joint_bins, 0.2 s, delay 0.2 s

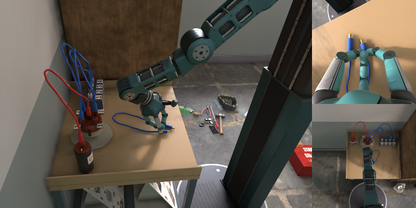R joints 7 37 27 -16 -113 -40, 403 -42 16, -27 19 -94, 87 48 -16, 8, tips 0 -9 152, 13 7 150, 12 -7 130. Torso joints 838. Base. Camera 659 632 705, -26 -74 -62, -96 29 5

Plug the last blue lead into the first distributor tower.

133 132 135 125 128 107 9 128 128 128 128 128 128 128 128 128 128 128 128 128
